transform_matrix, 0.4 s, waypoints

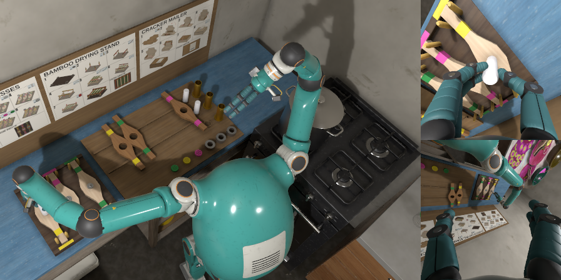R 181 37 636, 0 67 -75, -64 58 51, 126, tips 0 -75 146, 12 74 147, -12 74 147. L 299 708 116, -3 -2 -100, 50 87 -3, 17, tips 0 19 145, 12 -13 146, -12 -17 146. Base. Camera -447 534 1600, 46 -32 -83, -39 -91 13
right matrix: -0.769 -0.639 0.003 0.181 -0.476 0.575 0.665 0.037 -0.427 0.510 -0.746 0.636; gripper: 0.126; thumb: 0.000 -0.075 0.146; index: 0.012 0.074 0.147; middle: -0.012 0.074 0.147
left matrix: -0.868 0.496 -0.030 0.299 0.496 0.868 -0.020 0.708 0.016 -0.032 -0.999 0.116; gripper: 0.017; thumb: 0.000 0.019 0.145; index: 0.012 -0.013 0.146; middle: -0.012 -0.017 0.146
base: 0.000 0.000 0.000

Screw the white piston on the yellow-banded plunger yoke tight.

right matrix: -0.769 -0.639 0.003 0.182 -0.476 0.575 0.666 0.038 -0.427 0.511 -0.746 0.637
left matrix: -0.092 0.995 -0.033 0.298 0.996 0.092 0.009 0.707 0.012 -0.032 -0.999 0.116; gripper: 0.002; thumb: 0.000 -0.001 0.137; index: 0.012 0.002 0.140; middle: -0.012 -0.002 0.141
